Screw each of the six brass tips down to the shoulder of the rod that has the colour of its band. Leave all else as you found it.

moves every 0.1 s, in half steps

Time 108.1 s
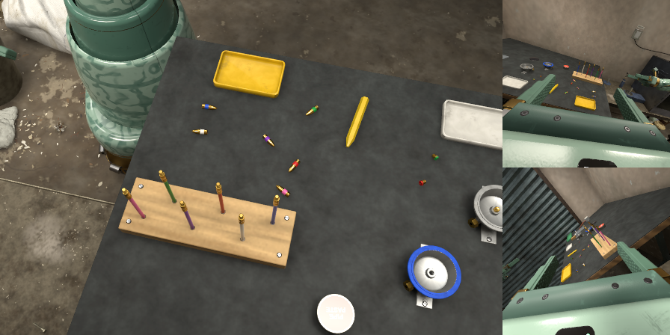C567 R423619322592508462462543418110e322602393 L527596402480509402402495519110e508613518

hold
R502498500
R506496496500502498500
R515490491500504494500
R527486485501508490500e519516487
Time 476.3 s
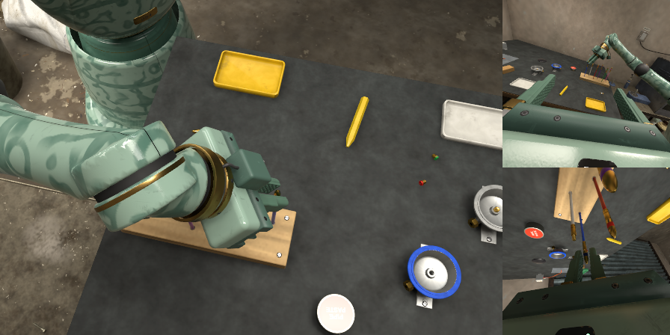C567 R510626293555581522462500593014e421607315 L539596400480509402402494519110e543622519

R500498500500500500500
hold
hold
R500498500500546500495
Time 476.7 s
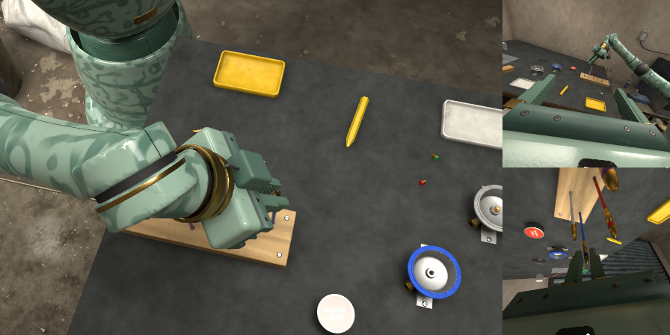C567 R510626293555581521465500594013e422607315 L539596400480509402402494519110e543622520

R500498498500592500500
R496498500500614498497
R498500500500614498500e474446505
R498500502502616498500
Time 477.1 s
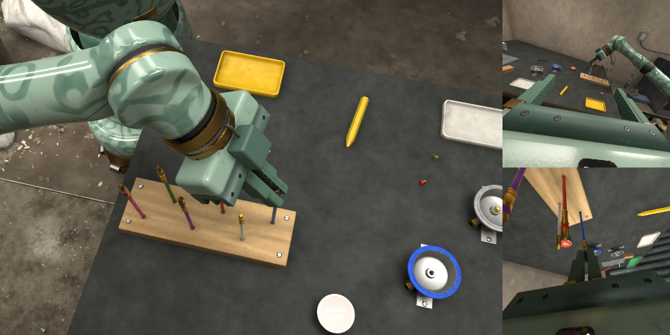C567 R510626292553581473544501590007e411601313 L539596400480509402402494519110e543622520

R498500502504620498500
R498502502504622498500
R496502502504624500500
R496502502502614500500
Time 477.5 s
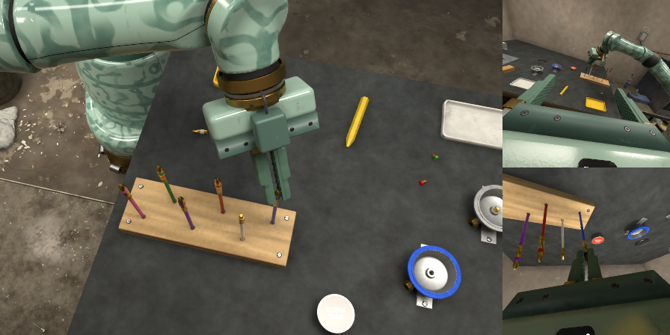C567 R510626292513581443597501523007e427587323 L539596400481509402402494519110e544622519

R496502502500604498500
R498502502500588498500
R498502502500552498500
R498500502500518498500
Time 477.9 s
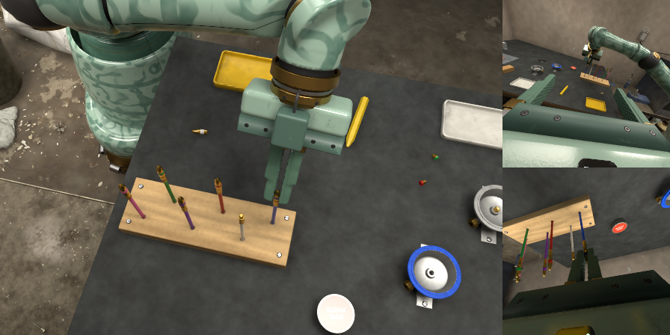C567 R510626292483581443596500472007e447587338 L539596400480509402402494519110e544622519

hold
hold
R498502500500462502507
R498502502500422502500
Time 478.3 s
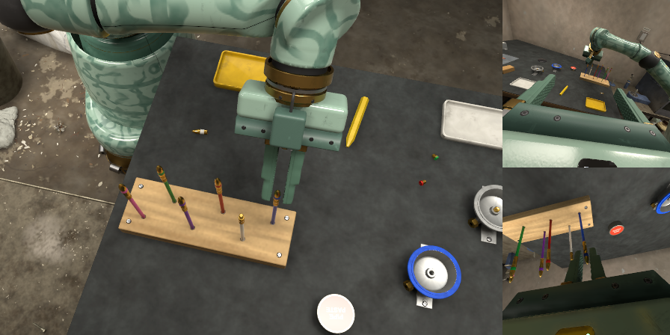C567 R510626292493581441599501488014e444586336 L540596400480509402402494519110e543622519

R498500500500398500500
R502496502502386500500e378524419
R502498502500378500500
R500496502500378500500
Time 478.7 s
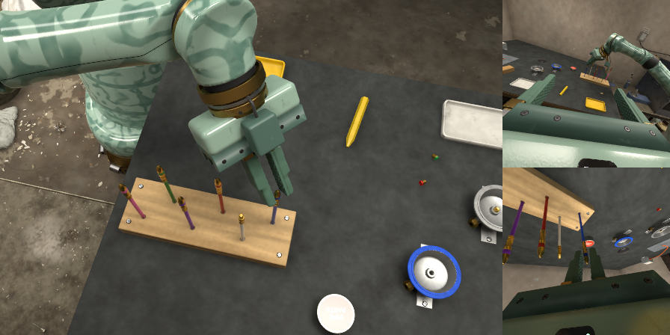C567 R510626293538581455576500564014e420590319 L539596400480509402402494519110e543622520

R498498500500380500500
R500498500498382500500
R500500500498380500500
R500500500500384500500
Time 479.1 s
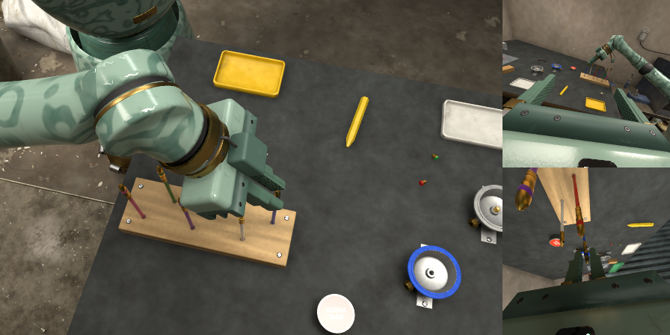C567 R510626293558582499502500600014e412604313 L539596400480509402402494519110e543621520

R500500502500394500500
R500500504500432498500
R500500504500472498500
R498498502
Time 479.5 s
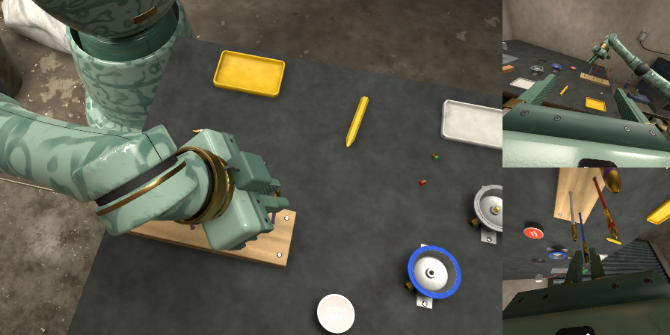C567 R510626293554581523462499592014e422606315 L539596400480509402402494519110e543621520

hold
R500498500498508500495
R500498498498544500500
R500498500498584500497
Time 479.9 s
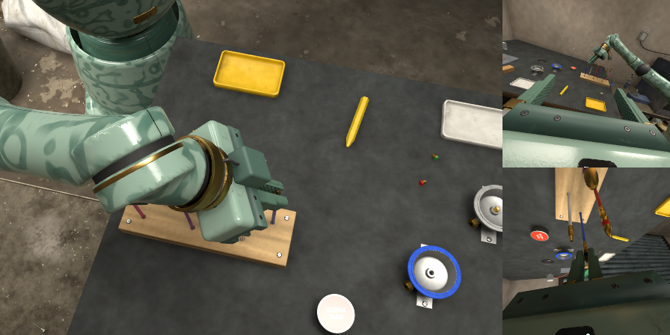C567 R510626293557581511481500598008e418607314 L539596400480509402402494519110e543622520

R498498500500608500500
R498498500502614500500e474444505
R498498502504618498500
R498500502504622498500
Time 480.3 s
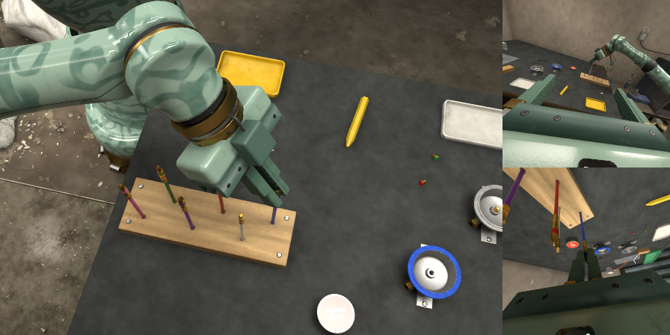C567 R510626292546581464560501580007e412597315 L539596400480509402402494519110e543622520

R498500502502624498500
R498500502502624500500
R496500502502618498500
R498500502500604498500
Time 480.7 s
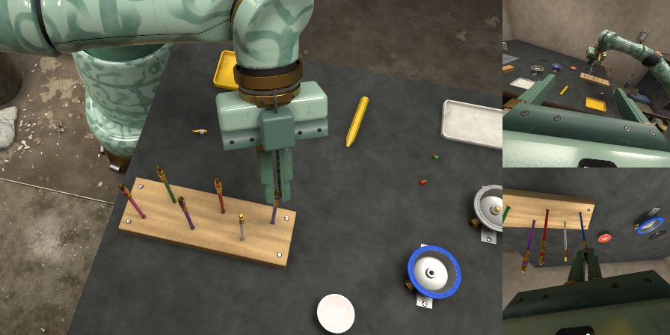C567 R510626292502581442600501506007e433585328 L539596400480509402402494519110e543622520

R498500504500592498500
R498500504500556498500
R500500504498520498500
hold
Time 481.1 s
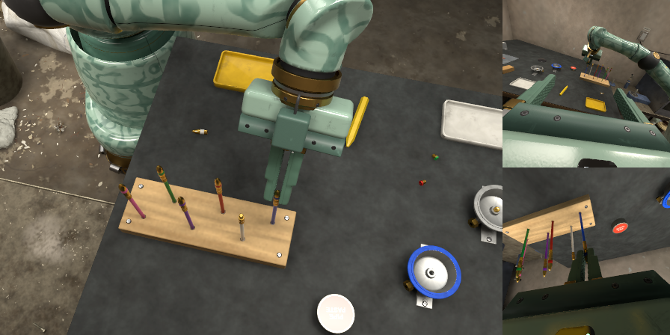C567 R510626292483581444596501472007e448587339 L539596400480509402402494519110e543622519

R498500504500500498500 L498498502
hold
hold
R498500502500462500507
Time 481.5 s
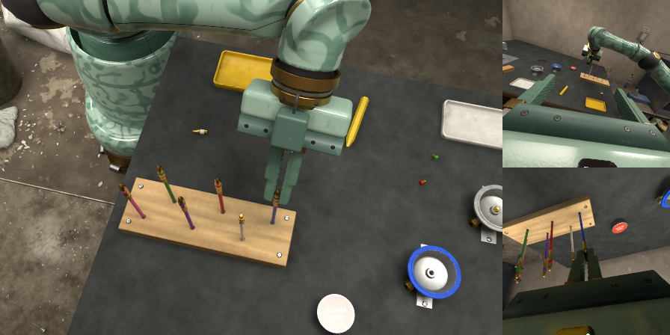C567 R510626292485581443597501475008e448587339 L539596400480509402402494519110e543622520

R500500502500424502500
R498498502500402500500e384494417
R502498502502388500500
R502498502502378500500
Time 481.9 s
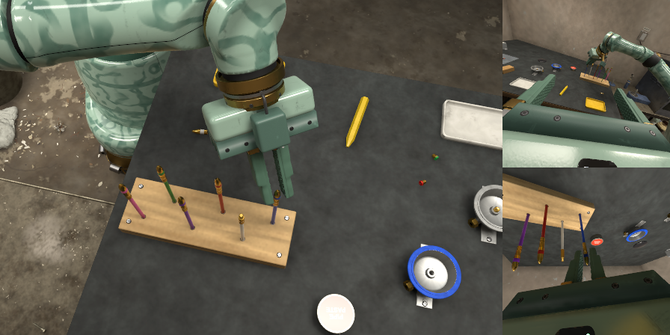C567 R510626293520581445594501535014e427586323 L539596400480509402402494519110e544622519

R500496500500374500500
R498496500498376500500
R500498500498380500500
R500498500500382498500
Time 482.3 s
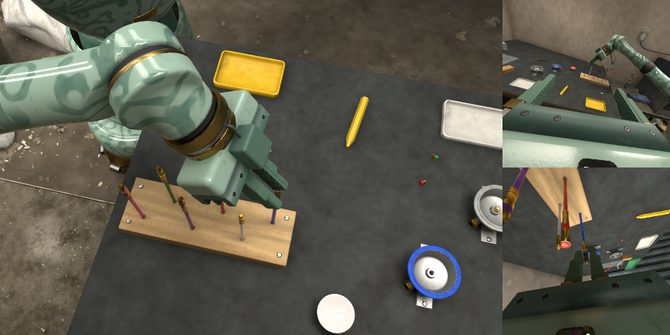C567 R510626293556582487522501598014e411601313 L539596400480509402402494519110e544622519

R500500500500384498500
R500500502500396498500
R500500504498436498500
hold
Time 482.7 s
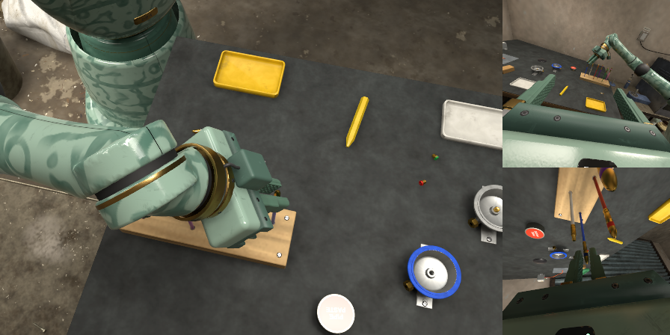C567 R510626293555581521464500593014e421607315 L539596400480509402402494519110e544622519

hold
hold
R502498498502548502495e459490490
R500498498502596502500
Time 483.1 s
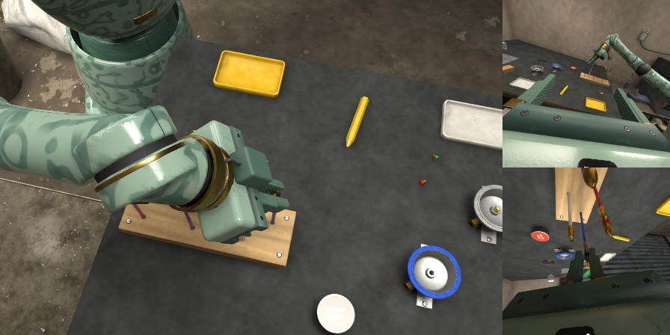C567 R510626293557582510484500599009e418606314 L539596400480509402402494519110e544622519

R496496500502616498496
R498498500502616498497
R498500500502618498500
R498500502502622498500
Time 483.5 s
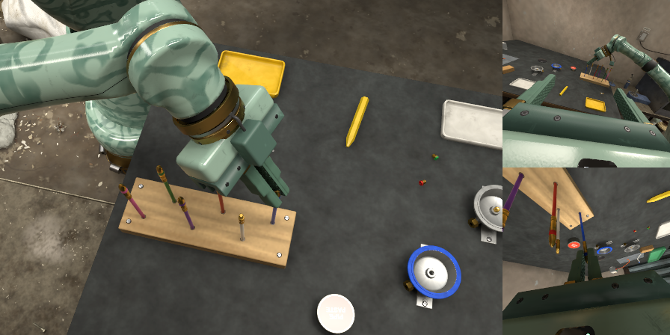C567 R510626292545581463564500577007e413596315 L539596400480509402402494519110e544622519

R498500502502624498500
R498502502502622500500
R498502502502614500500 L500498502
R498502500500604498500
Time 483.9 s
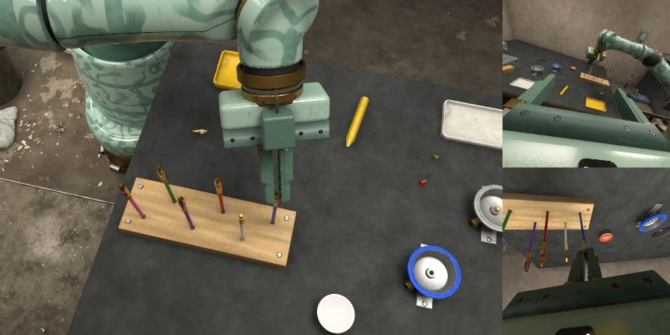C567 R510626292500581442600501502007e434584329 L539596400480509402402494519110e544622519

R498502502500586498500
R498500502500548498500
R500500502
hold
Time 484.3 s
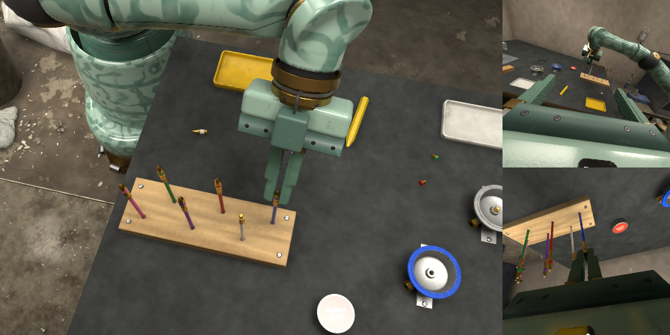C567 R510626292483581444596500471007e448587339 L539596400480509402402494519110e544622519

R498500502
hold
R498500502500500500500
hold
hold
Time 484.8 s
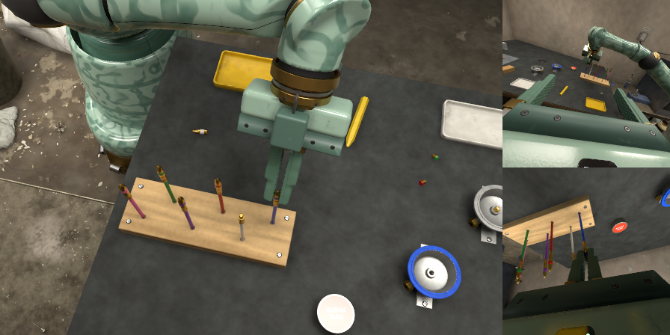C567 R510626292484581444596500471007e448587339 L539596400480509402402494519110e543622519

R500502500500462500507
R500500502500422500500e406470433
R500502502502398500500
R502498502502386502500 L498500500
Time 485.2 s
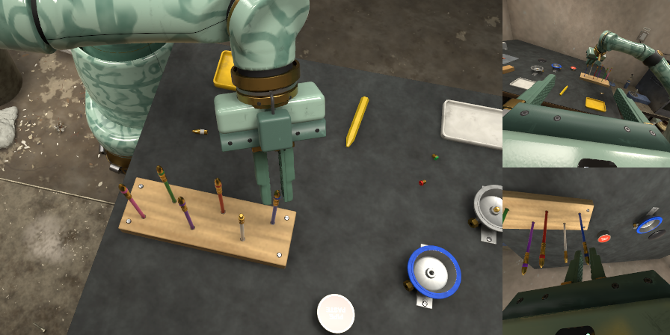C567 R510626292515581444597500526014e432583328 L539596400480509402402494519110e544622519

R502496502500380502500
R500496502498378500500
R500498502498380500500
R500498500500380500500
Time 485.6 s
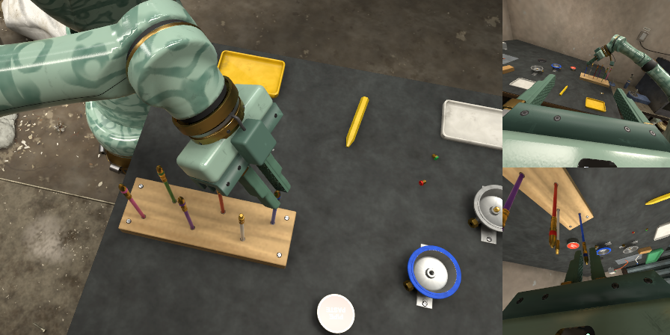C567 R510626293552582474544500590014e413596315 L539596400480509402402494519110e544622519

R500498500500382500500
R500498500500386498500
R500500502500394498500
R500500504500430498500
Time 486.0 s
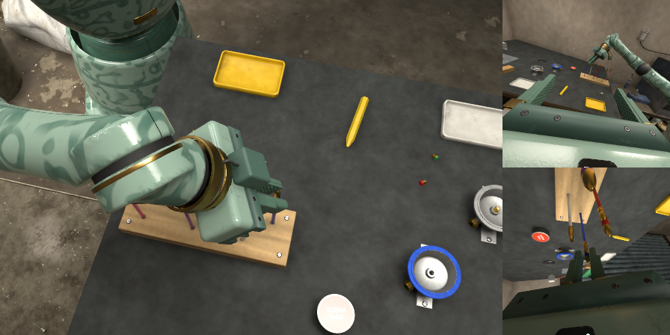C567 R510626293555581520468499595014e418606314 L539596400481509402402494519110e544622519

R500500504498470498500
hold
hold
R500498498500548502495
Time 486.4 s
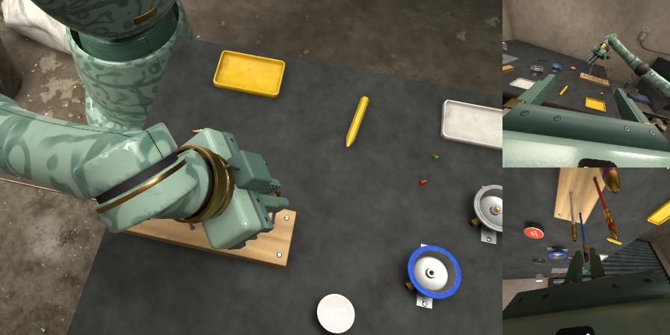C567 R510626293555581521465500594014e421606315 L539596400480509402402494519110e544622519

R500498498500592502500e427480484
R496496500500612498497
R498498500500616498500
R498498500502616498500
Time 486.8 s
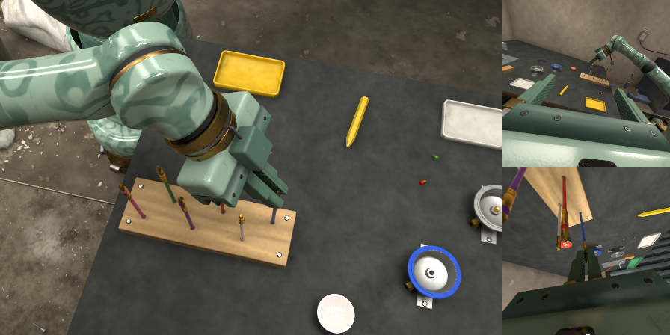C567 R510626292552581474544501590008e411599314 L539596400480509402402494519110e543622520

R498498502504616498500
R498500502502620498497
R498500502502622498500e604436572 L500498502e500500498
R496500502500616498500
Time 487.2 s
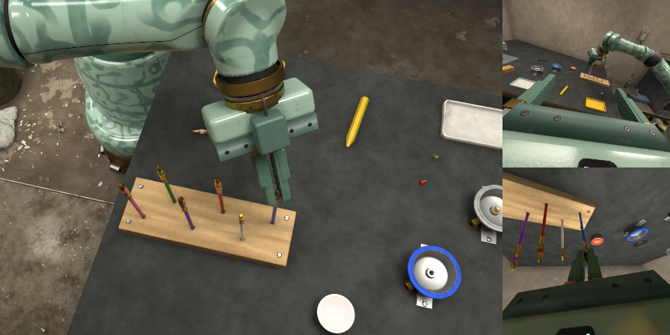C567 R510626292514581444597501525007e426585324 L539596400480509402402494519110e544622519

R498500500500606498500
R498500502500592498500
R498500502498556498500
R500500502498520498500
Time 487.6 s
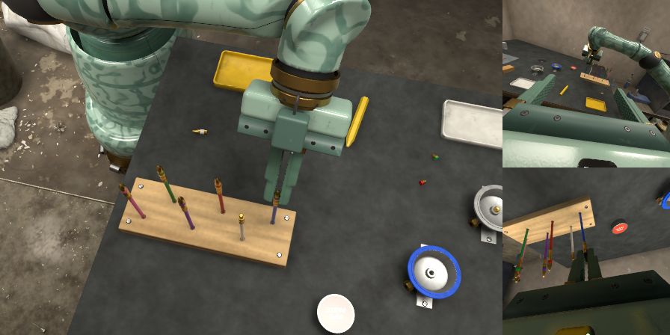C567 R510626292483581444596501472007e448586339 L539596400480509402402494519110e544622519

hold
R498500502500500498500 L498498500
hold
hold
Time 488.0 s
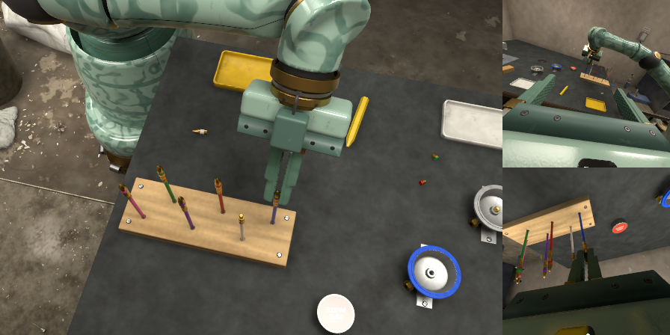C567 R510626292484581444596500472007e448586339 L539596400480509402402494519110e544622519

R500500500500462500507
R500500502500424500500
R498498500500398500500
R500498502500386500500
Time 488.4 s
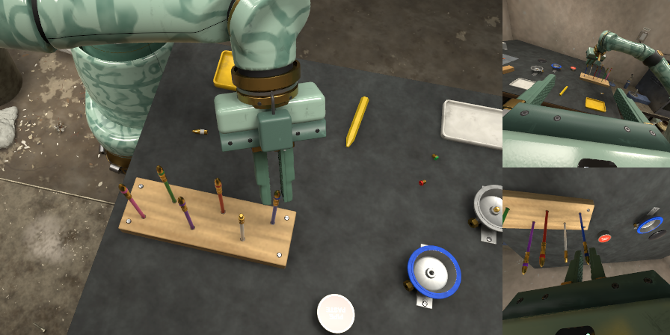C567 R510626292509581442599500515014e432583328 L539596400480509402402494519110e544622519

R502498504500380500500 L500500502
R502496502500378500500e401564438
R500496500500380500500
R500496500498380498500
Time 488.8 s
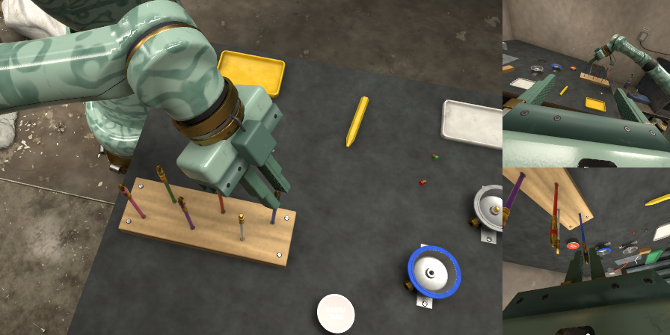C567 R510626293549582470553500585014e413595315 L539596400480509402402494519110e544622519

R500498500498384498500
R500500500500384500500
R500500502500392500500
R500500504500432498500
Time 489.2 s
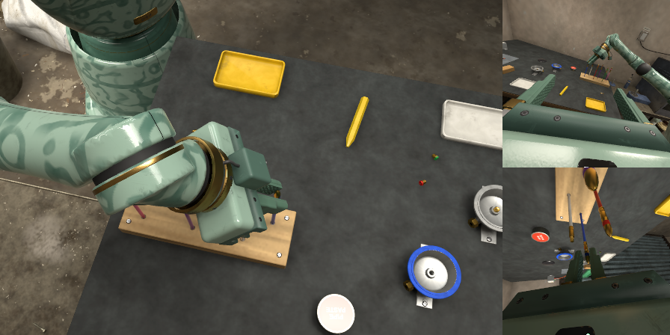C567 R510626292556582516474499597014e418605314 L539596400481509402402494519110e544622519

R500500504498472498500
R498498502
hold
R500498500500510500495
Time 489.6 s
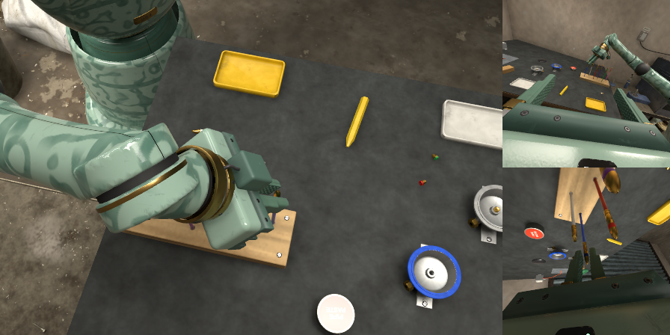C567 R510626293554581522463500593013e421605315 L539596400480509402402494519110e544622519

R500498498500544500500
R498496500500584500497e433480484
R498496500500606498500
R496496500502612498500
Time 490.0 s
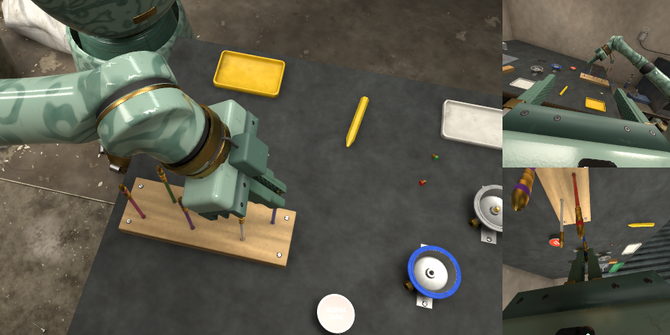C567 R510626292557581486522501598007e411602313 L539596400480509402402494519110e543622520

R496496500504616498500
R498498502504618498500
R498498502502620498500
R498500502502622498500e606432572 Le500500498
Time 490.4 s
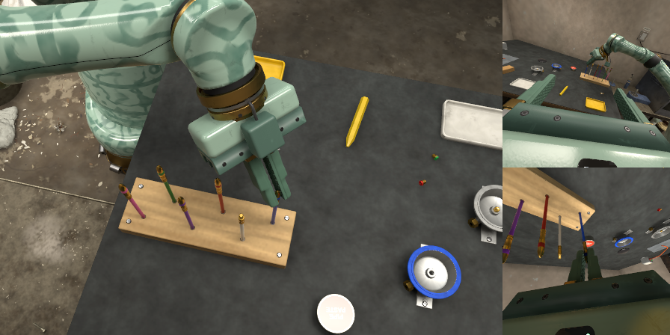C567 R510626292527581448588500547007e420588320 L539596400480509402402494519110e544622519

R496498502502616498500
R496500502500606498500
R498500502500594498500
R498498504500560498500
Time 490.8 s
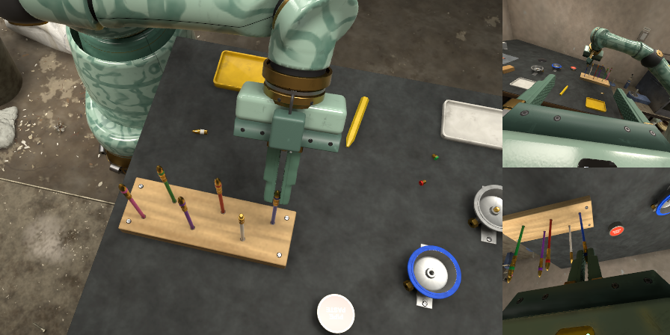C567 R510626292485581444597501476007e444584337 L539596400480509402402494519110e544622519

R498498504498524498500
hold
hold
R498500502500460500507 L498498502
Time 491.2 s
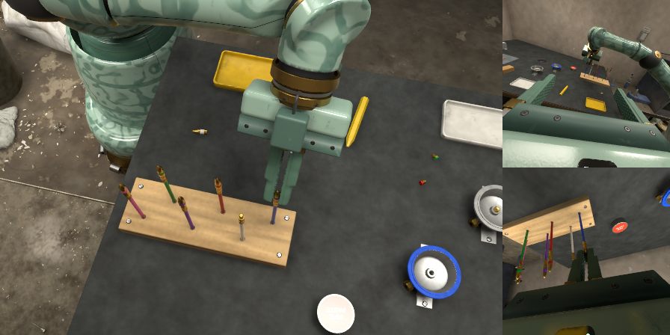C567 R510626292484581443596500474008e448585340 L539596400480509402402494519110e544622519

R500498502500422500500
R498496500500400500500
R502498502500388502500
R502500502500380502500
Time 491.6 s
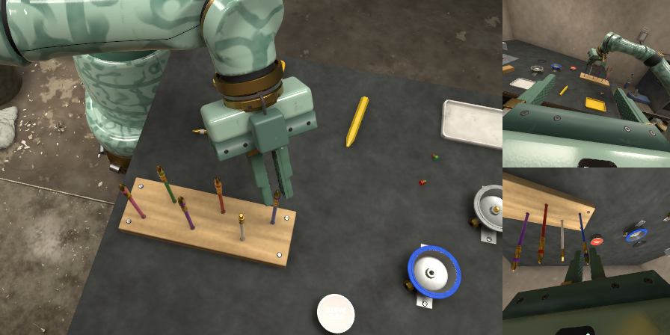C567 R510626292521581445593500536014e426584324 L539596400480509402402494519110e543622520

R500498502500380500500
R500496500500380498500
R500496500500380500500
R500498500498382500500
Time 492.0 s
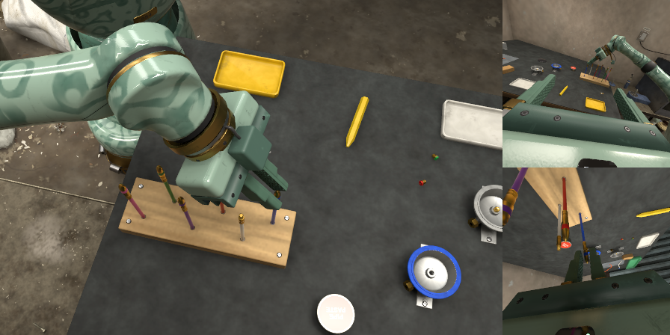C567 R510626293556582487523500597014e411599314 L539596400480509402402494519110e544622519

R500500500498384500500
R500500502500394498500
R500500504500432498500
R500500504500474498500
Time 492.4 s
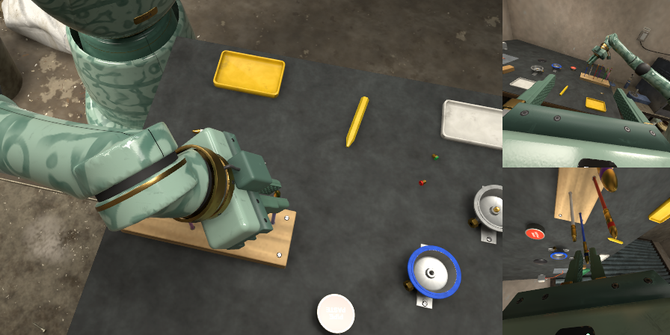C567 R510626293554581522463500593014e420605315 L539596400480509402402494519110e544622519

hold
hold
R500500498498546502495e455490487
R500498498498592502500
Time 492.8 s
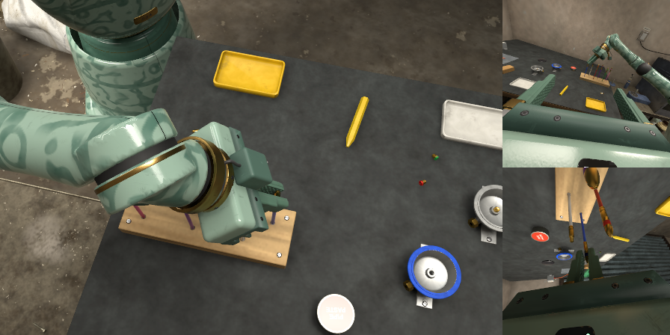C567 R510626293556581516474500596010e418605314 L539597400480509402402494519110e544622519

R496496500500612498497
R498498500500616498500
R498498500502616498500
R498500502502618498497e552420539
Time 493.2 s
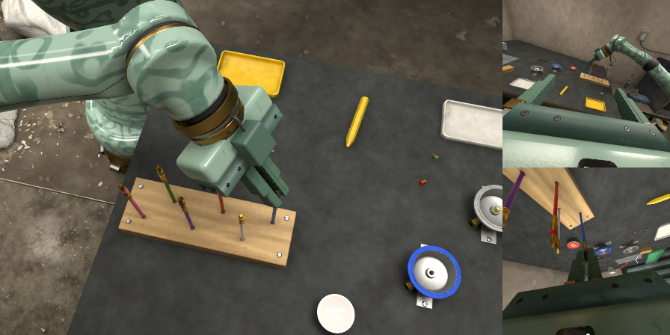C567 R510626292549581469553501585008e412594315 L539596400480509402402494519110e544622519

R498500502502620498500
R498500500502620498500
R496500500502616498500
R496502500500606498500
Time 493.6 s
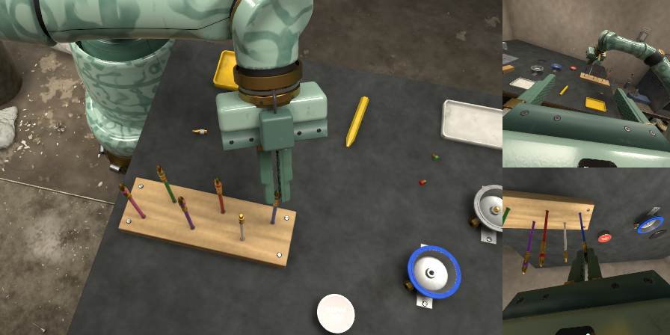C567 R510626292508581442599501515007e433582329 L539596400480509402402494519110e544622519

R498500502500592498500
R498500502500556498500 L498498502
hold
hold
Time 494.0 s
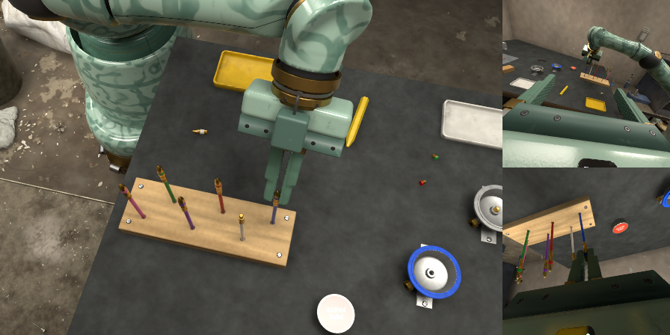C567 R510626292483581444596500471007e448586340 L539596400480509402402494519110e544622519

R498500502 L498498500
hold
R498500502500494500507
R498500500500462502500 L498498502
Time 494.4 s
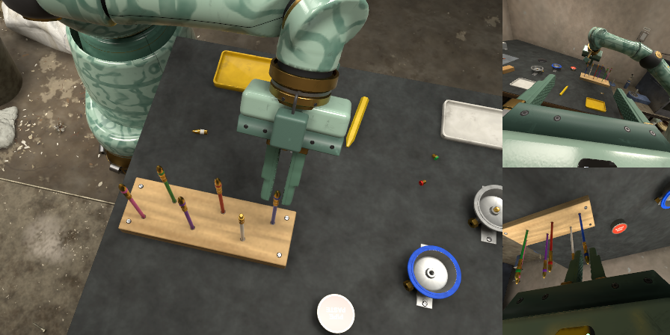C567 R510626292484581444596500473014e447585340 L539596400480509402402494519110e544622519

R498500500500426502500
R498498500500402500500e382488419
R502498502502388500500
R504498504500378500500
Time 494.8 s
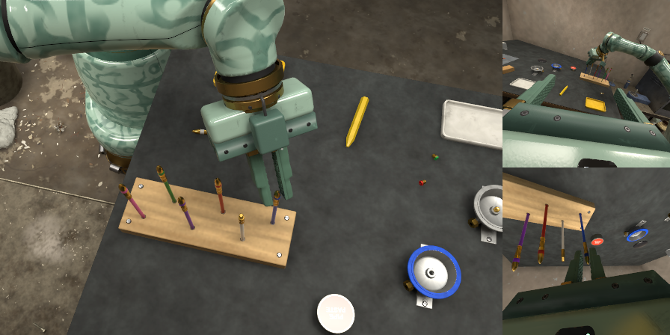C567 R510626292526582448589501545014e426583325 L539596400480509402402494519110e544622519

R502498502500378500500
R498498500500378500500e423570452
R500498500498380500500
R500498500498382500500
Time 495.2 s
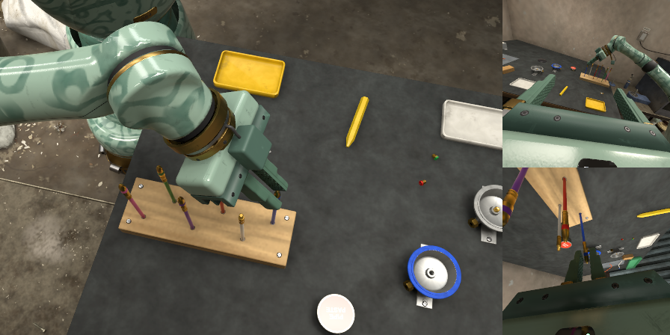C567 R510626293556582486523501597014e410597314 L539596400480509402402494519110e544622520

R500500500500384500500
R500500502502394498500
R500500504500430498500
hold
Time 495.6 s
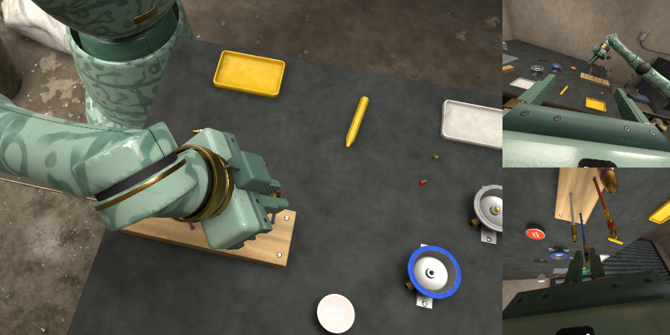C567 R510626293554581522462500593014e420604315 L539596400480509402402494519110e544622519

R500500502498496500500
hold
hold
R500498498500546500495
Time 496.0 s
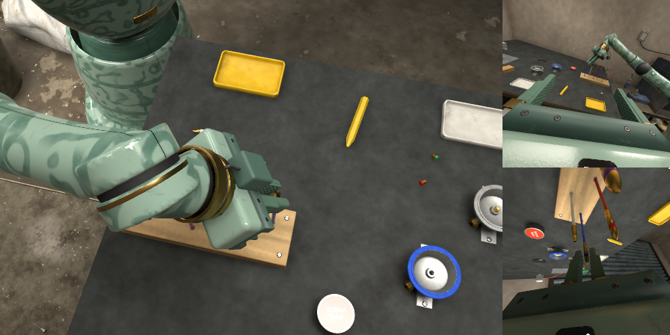C567 R510626293555581520465500594014e421605315 L539596400480509402402494519110e544622519

R498496498502592500500
R496494502502614498495
R498496500502616496497e477436509
R500498500500614498500
